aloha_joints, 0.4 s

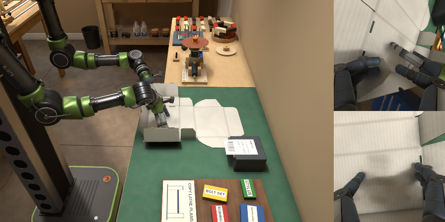R joints -21 9 83 33 -63 94, 569 2 20, 38 -3 -93, 2 -100 4, 110, tips 0 -64 145, 12 62 147, -12 64 146. L joints 7 -7 96 76 -69 83, 515 101 63, 39 -47 -79, 25 -77 58, 28, tips 0 20 125, 12 -24 128, -12 -25 129. Torso joints 738. Base. Camera 641 -872 813, -6 77 -64, 100 6 -3
[0.118, -0.123, 1.672, 1.328, -1.199, 1.446, 0.22, 0.000, 0.020, 0.125, 0.012, -0.024, 0.128, -0.012, -0.025, 0.129, -0.370, 0.152, 1.452, 0.570, -1.099, 1.638, 0.88, 0.000, -0.064, 0.145, 0.012, 0.062, 0.147, -0.012, 0.064, 0.146, 0.738, 0.000, 0.000, 0.000]

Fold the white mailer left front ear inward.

[0.106, -0.083, 1.610, 1.349, -1.441, 1.202, 0.28, 0.000, 0.025, 0.130, 0.012, -0.025, 0.130, -0.012, -0.026, 0.131, -0.384, 0.163, 1.406, 0.531, -1.087, 1.646, 0.85, 0.000, -0.063, 0.146, 0.012, 0.061, 0.147, -0.012, 0.062, 0.147, 0.736, 0.000, 0.000, 0.000]
